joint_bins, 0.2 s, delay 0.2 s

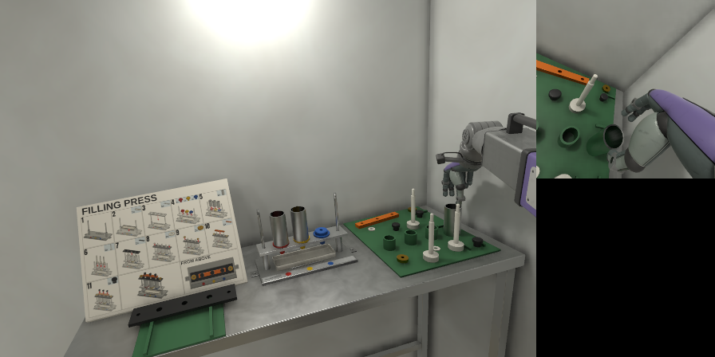R joints 23 93 137 2 -56 -3, 727 -265 985, 0 0 -100, 94 -34 0, 60, tips 15 10 122, 24 85 123, 6 85 123, -8 31 78, -18 32 70. Torso joints 650. Base. Camera 8 356 1366, 95 -12 -29, -16 -98 -14

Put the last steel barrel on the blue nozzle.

128 126 127 128 130 128 164 128 128 128 128 128 128 128 128 128 128 128 128 128 128 128 128 128 128 128
